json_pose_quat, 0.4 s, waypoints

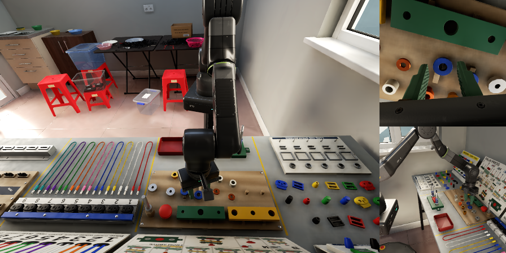R 661 119 799, -1 0 -100, 61 -80 0, 41. Base. Camera 929 207 1318, -71 -28 -64, -33 94 -5
{"arm": {"position": [0.661, 0.119, 0.799], "rotation": [0.000, -0.948, -0.319, 0.003], "gripper": 0.041}, "base": [0.000, 0.000, 0.000]}

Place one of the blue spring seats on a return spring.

{"arm": {"position": [0.661, 0.120, 0.788], "rotation": [0.000, -0.948, -0.319, 0.002]}}
